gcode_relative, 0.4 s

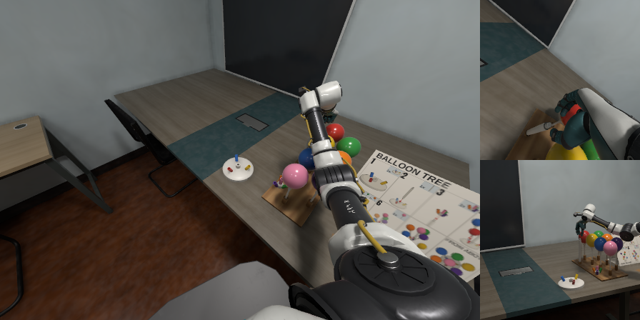R 524 -646 251, 4 -2 -100, 39 -92 4, 31, tips 14 24 124, 24 70 125, 6 70 125, -10 40 66, -21 39 59. Base. Camera 93 -40 674, 63 -30 -72, -42 -91 2

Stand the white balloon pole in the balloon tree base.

G91 G1 X0.4 Y0.0 Z-3.3 A0.0 B0.0 C0.0 S31.0
